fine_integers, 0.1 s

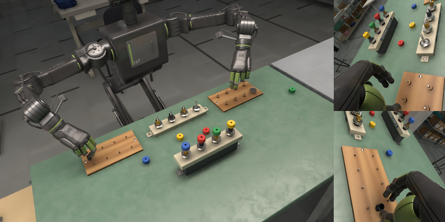R 435 -454 58, -1 0 -100, 78 62 -1, 25, tips 15 27 124, 24 67 126, 6 67 125, -10 40 66, -22 39 60. L 524 194 101, 1 -1 -100, -62 78 -2, 41, tips 15 -19 124, 23 -75 125, 7 -74 125, -10 -40 66, -21 -40 59. Base. Camera 1113 -468 743, -65 35 -67, 55 83 -10
43485,-45407,5833,-13614,-28239,81,2514,1461,2682,12413,2411,6686,12552,602,6707,12494,-1026,4049,6593,-2158,3906,5978,52419,19445,10124,-10348,29564,-243,4055,1510,-1890,12446,2338,-7478,12549,652,-7411,12496,-975,-4010,6558,-2105,-3962,5908,0,0,0

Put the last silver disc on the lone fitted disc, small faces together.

43512,-45407,5834,-13614,-28243,83,2545,1470,2715,12424,2414,6705,12554,602,6715,12497,-1033,4035,6522,-2082,3920,5919,53500,24159,9527,-10358,29559,-208,4037,1499,-1820,12443,2335,-7484,12549,655,-7393,12491,-981,-4025,6507,-2080,-3959,5906,-3,-2,4
